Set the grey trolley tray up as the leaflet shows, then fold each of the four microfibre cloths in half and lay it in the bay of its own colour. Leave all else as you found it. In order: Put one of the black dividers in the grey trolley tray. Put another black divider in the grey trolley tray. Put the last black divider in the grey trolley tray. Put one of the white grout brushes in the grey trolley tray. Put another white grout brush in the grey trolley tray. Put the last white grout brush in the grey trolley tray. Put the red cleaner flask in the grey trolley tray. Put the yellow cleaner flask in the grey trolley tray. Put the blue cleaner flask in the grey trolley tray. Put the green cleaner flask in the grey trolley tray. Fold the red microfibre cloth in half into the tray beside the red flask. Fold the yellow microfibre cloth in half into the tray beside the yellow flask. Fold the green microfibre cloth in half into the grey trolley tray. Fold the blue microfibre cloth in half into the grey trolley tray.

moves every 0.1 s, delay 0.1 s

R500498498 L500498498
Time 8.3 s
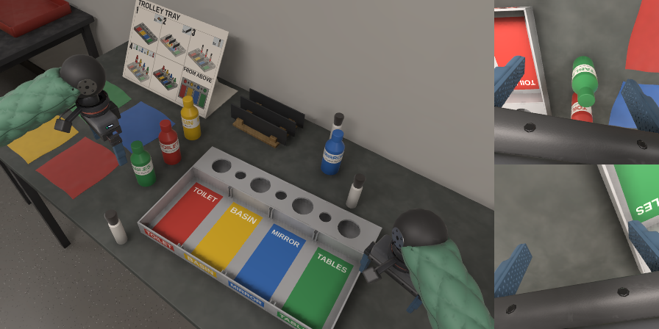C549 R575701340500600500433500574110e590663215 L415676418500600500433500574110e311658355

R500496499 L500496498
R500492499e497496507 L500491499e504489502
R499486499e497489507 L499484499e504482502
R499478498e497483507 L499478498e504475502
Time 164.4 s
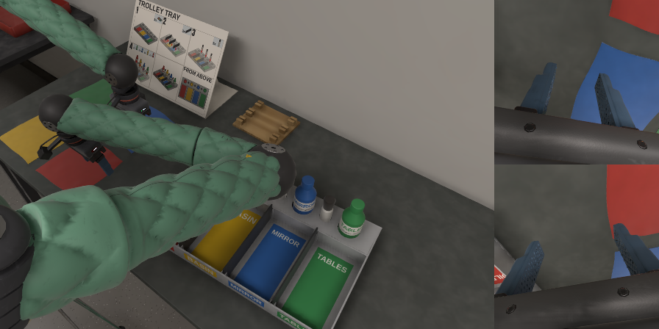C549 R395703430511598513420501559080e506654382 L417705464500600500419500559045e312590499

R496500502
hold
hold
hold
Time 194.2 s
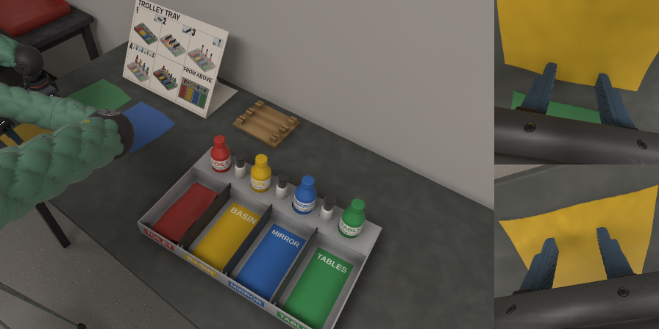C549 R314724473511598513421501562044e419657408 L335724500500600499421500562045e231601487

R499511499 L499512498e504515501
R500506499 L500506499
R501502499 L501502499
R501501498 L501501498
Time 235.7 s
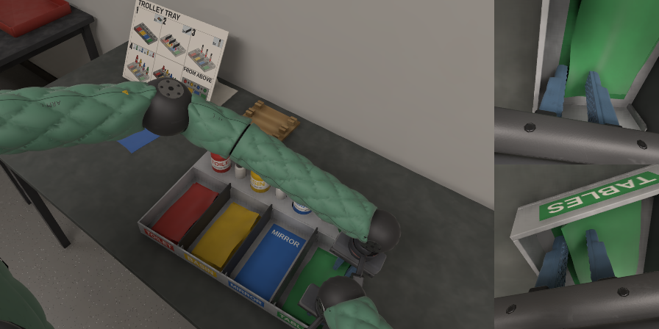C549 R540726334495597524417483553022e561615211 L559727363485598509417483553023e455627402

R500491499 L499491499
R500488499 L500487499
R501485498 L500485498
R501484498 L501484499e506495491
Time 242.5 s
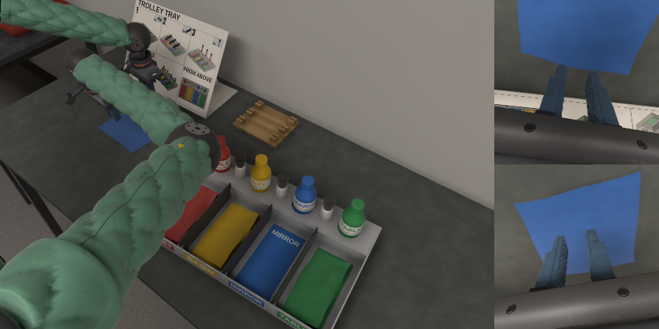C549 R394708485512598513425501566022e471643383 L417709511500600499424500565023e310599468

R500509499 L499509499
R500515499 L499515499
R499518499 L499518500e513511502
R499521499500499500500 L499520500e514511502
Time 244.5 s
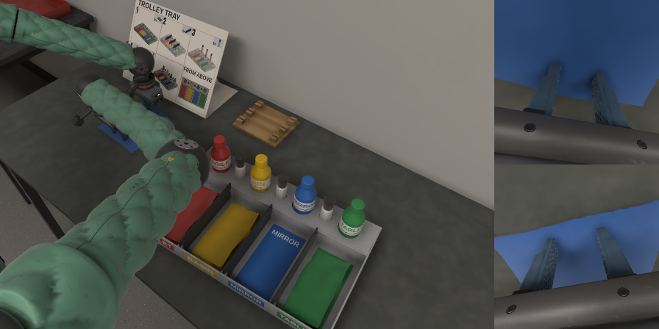C549 R393729486512598514424500565044e465652381 L416730512500600500424500565044e315609468

hold
R500500498499500500497 L500499499500500500497
hold
R500500498500500500500
R500500498500500500497 L500499498500500500497
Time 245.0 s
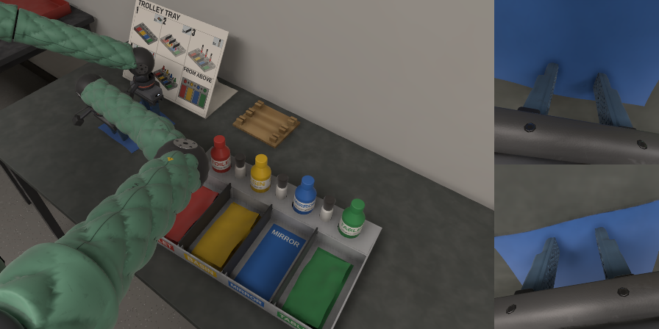C549 R393729486512598513424500565042e465652381 L416730512500600500424500565042e315609468

hold
R500500498500500500497 L500499498500500500497
hold
R501500498500500500497 L500499498500500500497
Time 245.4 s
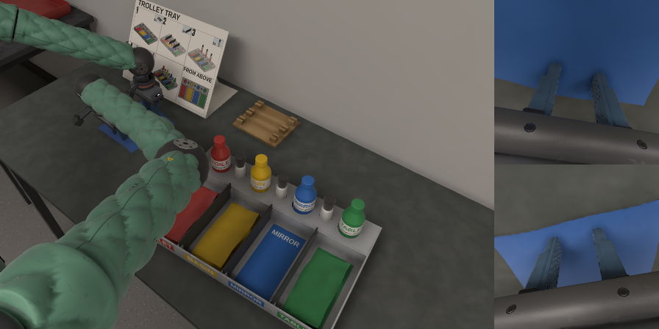C549 R393729486512598514424500565036e465652381 L416730512500600500424500565036e315609468

hold
R501500499500500500497 L500499498500500500497
hold
R501500498500500500497 L500499499500500500497
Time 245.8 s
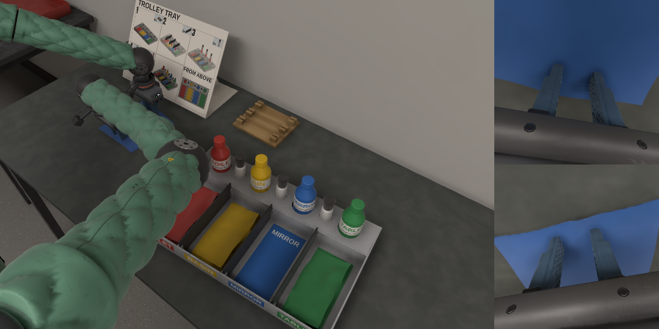C549 R393729486512598514424500565031e465652381 L415730512500600500424500565031e315609468

hold
R500500499500500500497 L500499499500500500497
hold
R500500498500500500497 L500499498500500500497
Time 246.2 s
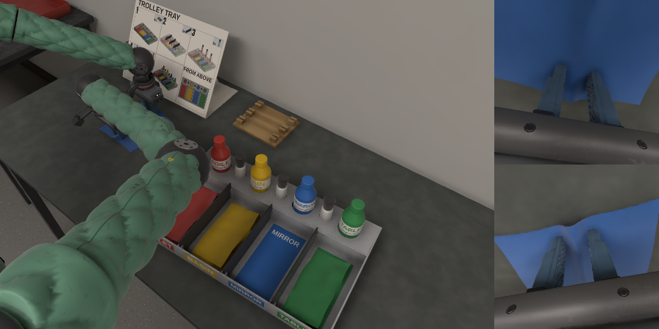C549 R393729486512598514424500565025e465652381 L415730512500600500424500565025e315609468

hold
R501500498500500500497 L501499498500500500497
hold
R501500499500500500497 L500499498500500500497
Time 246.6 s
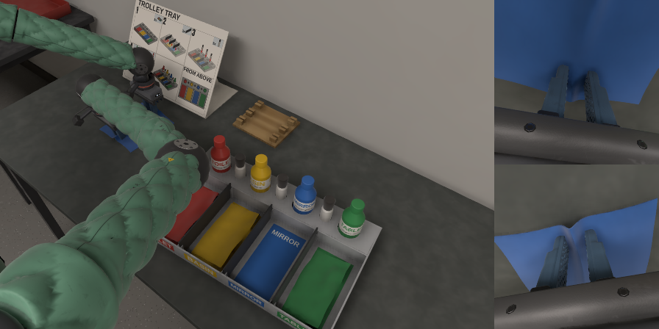C549 R393729486511598514424500565020e465652381 L415730512500600500424500565020e315609468

hold
R500500498500500500497 L500499499500500500497
hold
R501500498500500500497 L501499498500500500497
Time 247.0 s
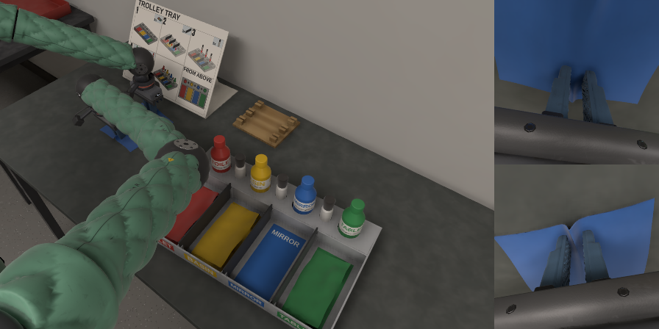C549 R393729486511598514424500565015e465652381 L415730512500600500424500565015e315609468

hold
R500500499500500500497 L501499499500500500497
hold
R500500498500501500497
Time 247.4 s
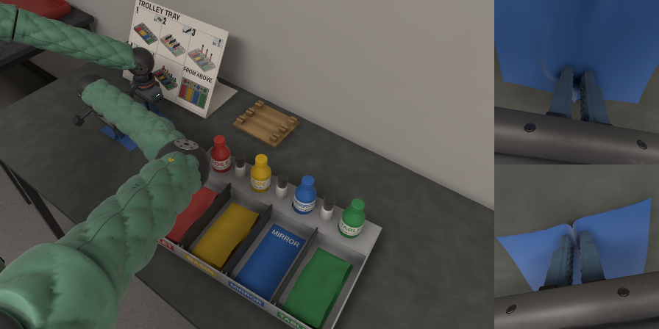C549 R393729486511598514424500565009e465652381 L415730512500600500424500565010e315609468

hold
R500500498500500500497
hold
hold
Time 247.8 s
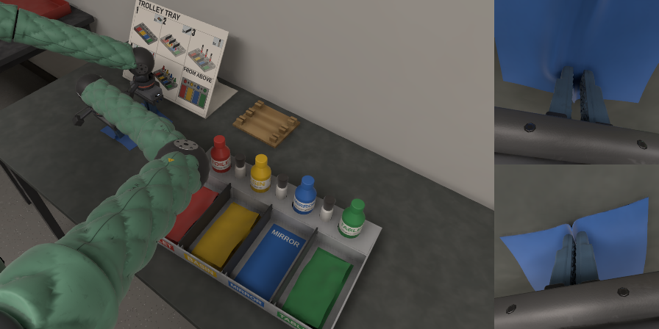C549 R393729486511598514424500565002e465652381 L415730512500600500424500565010e315609468

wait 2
R500500498500500500508 L501494499500500500504e507501501
L501490499e506498501
L501486499
L499486498
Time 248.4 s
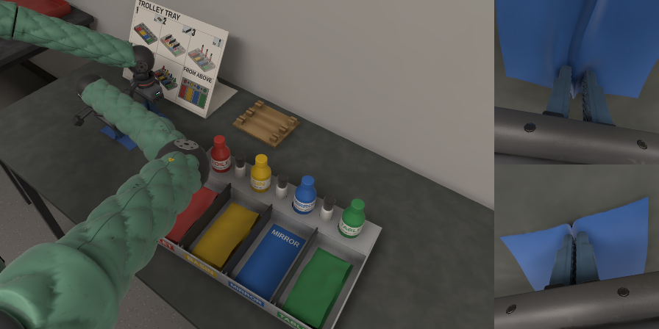C549 R393729486511598514424500565003e465652381 L416727512500600499424500565014e315607468

L499485499
L500487499
L501491499
hold
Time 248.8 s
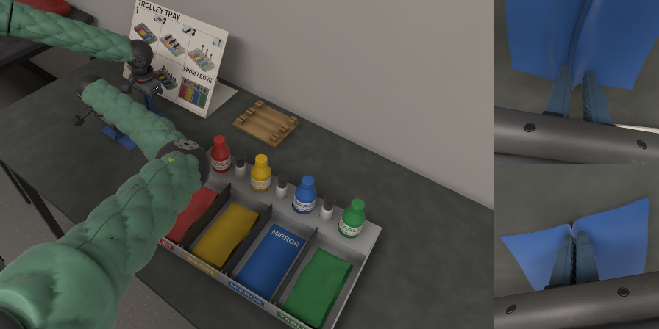C549 R393729486511598514424500565003e465652381 L416722512500600499424500565014e313605468

hold
L499499498500500500521
L499500498
L500501499
L501501499
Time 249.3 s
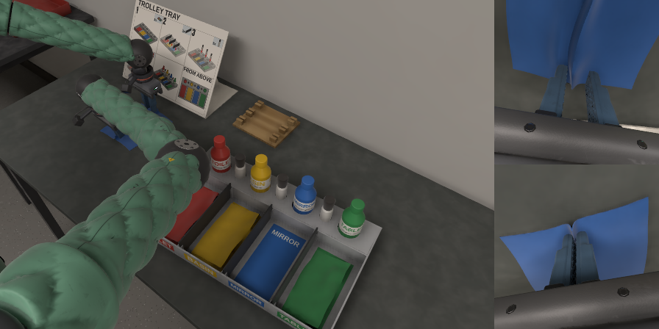C549 R393729486511598514424500565003e465652381 L415723512500600499424500565035e313606468

L500501498
L500501498
L500502499
L500503499
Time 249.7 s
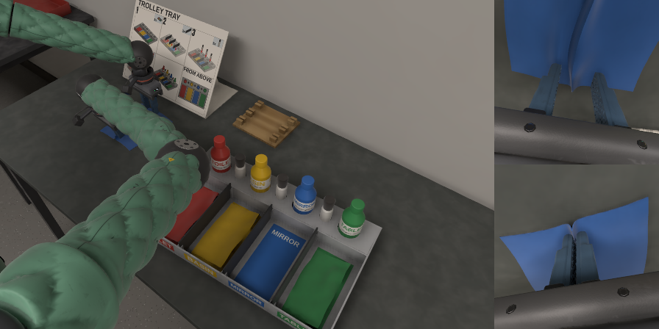C549 R393729486511598514424500565003e465652381 L416724512500600499424500565035e314606468

L500504499
L500505499
L500506498
L500505498
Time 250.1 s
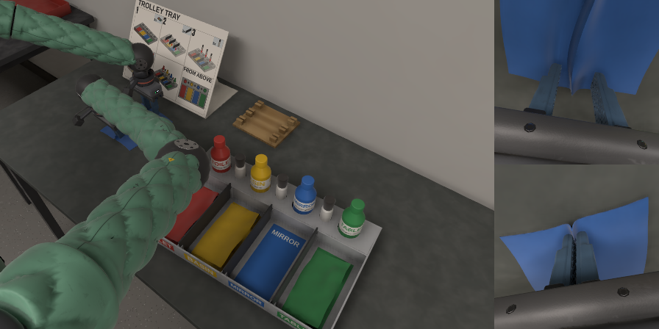C549 R393729486511598514424500565003e465652381 L416727512500600499424500565035e315608468

L500504498
L500503499
L500502499
L500500499
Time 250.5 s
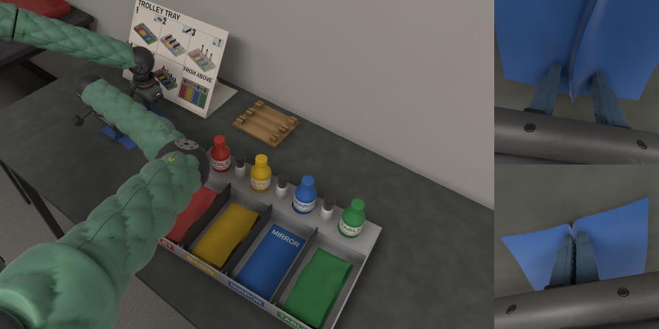C549 R393729486511598514424500565003e465652381 L416729512500600499424500565035e315609468

L500499498
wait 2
L500498498500500500497
L500497498500500500496e510502502
L500497499500500500508
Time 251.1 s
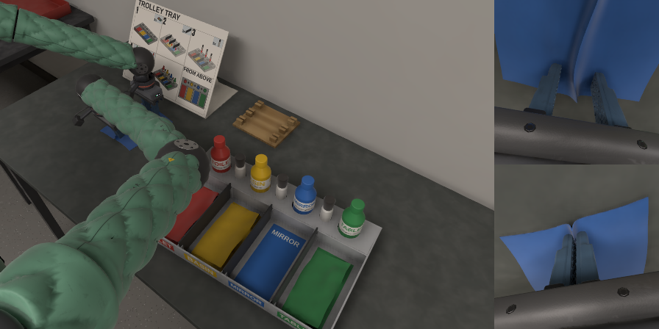C549 R393729486511598514424500565003e465652381 L415729512500600499424500565035e315608468

L501497499500500500497
hold
hold
L499498498500500500497
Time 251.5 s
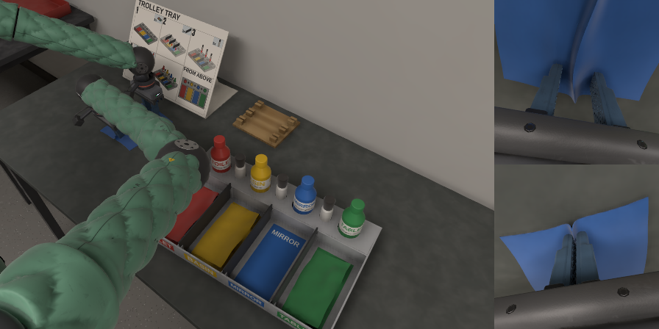C549 R393729486511598514424500565003e465652381 L416729512500600499424500565029e316608468

hold
L500499499501500500497
hold
L500498498500500500497
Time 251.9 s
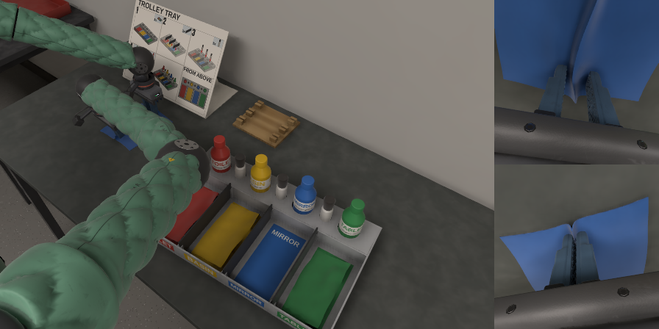C549 R393729486511598514424500565003e465652381 L416729512500600500424500565024e316608468

hold
L500498499500500500497
hold
L500498499500500500497
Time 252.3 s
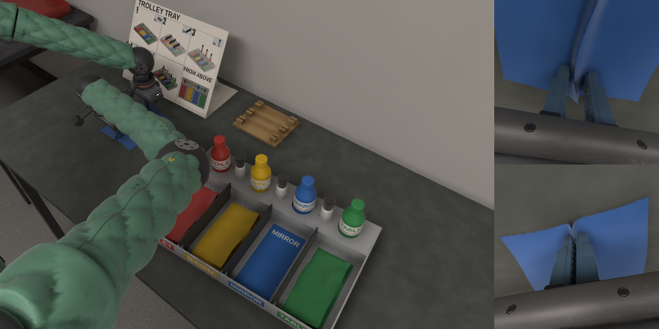C549 R393729486511598514424500565003e465652381 L416729512500600500424500565018e316608468

hold
L500498498500500500497
hold
L500498499500500500497
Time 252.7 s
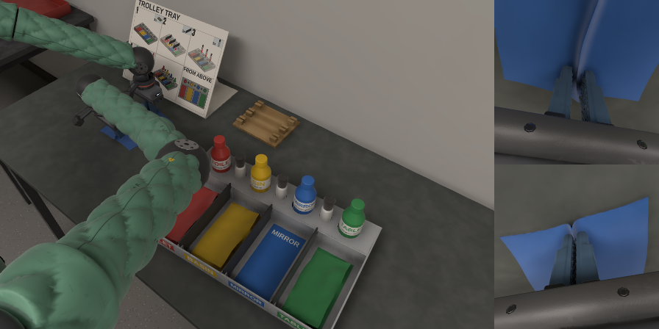C549 R393729486511598514424500565003e465652381 L416729512500600499424501565012e315608468

L500498499
L500498498500500500497
hold
L500498499
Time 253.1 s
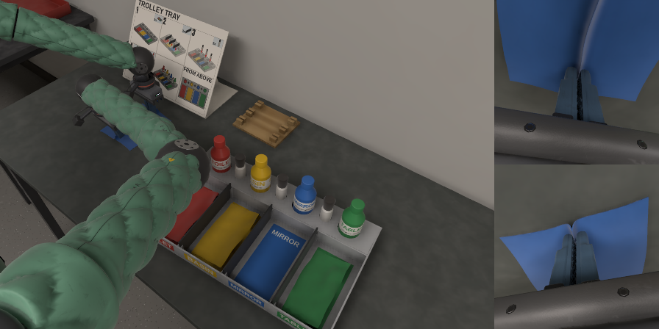C549 R393729486511598514424500565003e465652381 L416729512500600499424501565003e315608468

hold
R500499498499500500506
R500497498 L500495498
R500493499 L500492498
R500488499 L500488498
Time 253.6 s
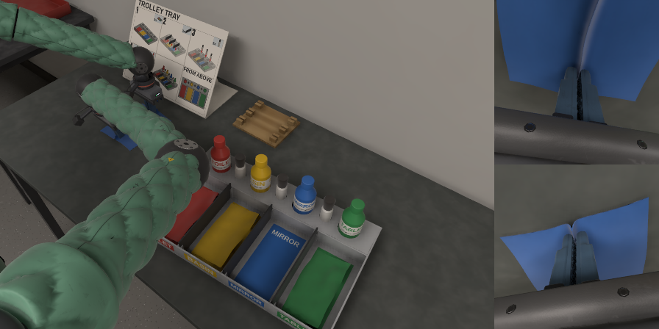C549 R393729486511598513424500565002e465651381 L415729512500600499424501565003e315608468

R500485498 L500485499
R500485498 L500483499
R501484499 L500483498
R501480499e496490506 L500480498
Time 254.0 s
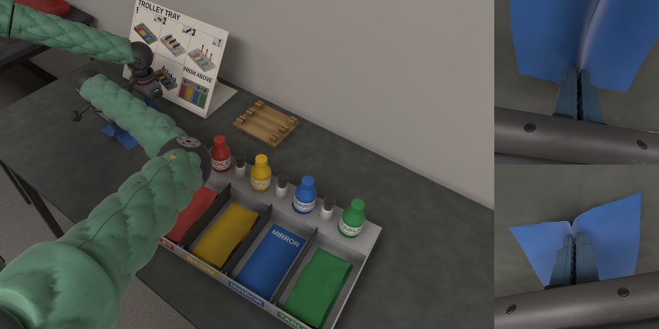C549 R393723486511598513424500565002e467649381 L416723512500600499424501565003e313605468

R500476499 L500476499
R500473499 L500473499e502491501
R500474498 L500473498
R501473498 L500474498
